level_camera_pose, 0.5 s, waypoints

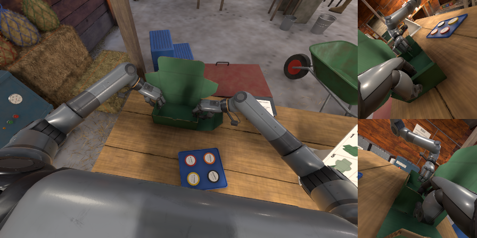R 92 591 373, -45 90 0, -86 -43 28, 0, tips 16 37 106, 24 54 110, 6 45 63, -14 43 56. L -114 581 432, 10 99 0, -98 10 19, 3, tips 17 -38 121, 24 -57 123, 6 -58 121, -14 -43 56. Base. Head 9 59. Camera 635, 0 85 52, 100 0 0
R523648343455590500414457528000t500500500i500500500m500500500r500500500 L471645358510599500402510519003t500500500i500500500m500500500r500500500 B500500500 E500500

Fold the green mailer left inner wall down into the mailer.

R523651343455589497414458529000t501503500i499493496m500499501 L472645358526596494405527518001t502485495i500506498m500503499r500500499
